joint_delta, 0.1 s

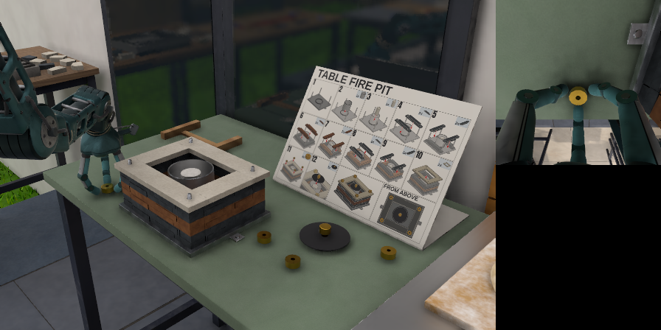R joints -19 17 71 17 -51 154, 506 170 19, 0 0 -100, -78 -63 0, 39, tips 0 -27 152, 24 14 153, -24 14 153. Torso joints 826. Base. Camera -330 -630 603, 81 40 -44, 44 -90 -2

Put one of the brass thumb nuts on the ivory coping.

R500501488503511495483t500506500i493496500m507496499 B500500500
